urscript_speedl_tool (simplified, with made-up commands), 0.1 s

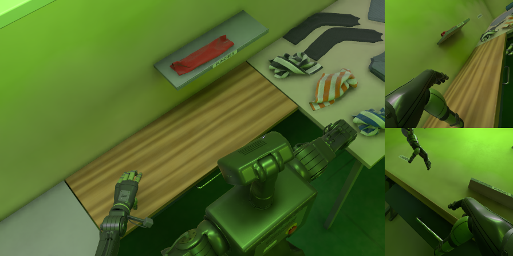R 82 1657 861, -78 54 31, -50 -84 20, 96, tips 15 -12 123, 23 102 126, 6 106 126, -10 40 67, -21 39 60. L -272 1481 718, 6 88 47, -11 47 -87, 96, tips 15 12 123, 21 -106 124, 4 -106 125, -13 -107 122, -28 -104 103. Base. Camera 2433, -4 83 55, 100 5 0

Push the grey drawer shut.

right: speedl(in_tool([0.004, 0.070, -0.034, 0.39, 0.05, -0.03]), a=5)
right: rq_move(0)
right: set_thumb([0.000, 0.000, 0.000])
right: set_index([0.000, 0.000, 0.000])
right: set_middle([0.000, 0.000, 0.000])
right: set_ring([0.000, 0.000, 0.000])
right: set_little([0.000, 0.000, 0.000])
left: speedl(in_tool([0.000, 0.000, 0.000, 0.00, 0.00, 0.00]), a=5)
left: rq_move(0)
left: set_thumb([0.000, 0.000, 0.000])
left: set_index([0.000, 0.000, 0.000])
left: set_middle([0.000, 0.000, 0.000])
left: set_ring([0.000, 0.000, 0.000])
left: set_little([0.000, 0.000, 0.000])
set_base([0.000, 0.000, 0.00])
